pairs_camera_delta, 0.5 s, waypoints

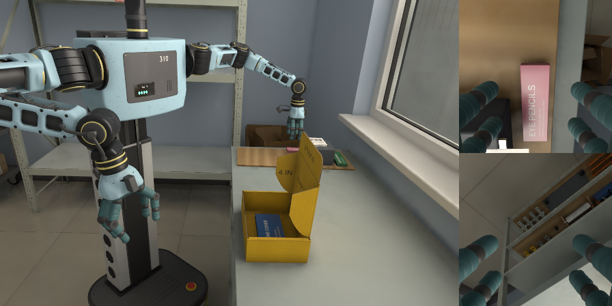R -204 152 665, 20 91 37, 61 -41 68, 64, tips 19 -40 131, 19 40 131, -19 40 131, -19 -40 131. L 297 -87 1420, -3 92 39, 2 -39 92, 62, tips 19 38 131, 19 -40 132, -19 -39 132, -19 39 131. Base. Camera 1331, 3 -92 -38

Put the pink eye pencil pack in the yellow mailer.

R: position x=+0 y=+0 z=+0 rotation rx=+0.1 ry=+0.0 rz=+0.0 grip=+1 index index_x=+0 index_y=+0 index_z=+0 ring ring_x=+0 ring_y=+0 ring_z=+0 | L: position x=-1 y=+56 z=+22 rotation rx=+0.3 ry=-0.2 rz=-1.4 grip=-7 thumb thumb_x=+0 thumb_y=-3 thumb_z=-1 index index_x=+0 index_y=+6 index_z=+0 middle middle_x=+0 middle_y=+5 middle_z=-1 ring ring_x=+0 ring_y=-6 ring_z=+0 | base forward=+0 left=+0 turn_left=+0.0
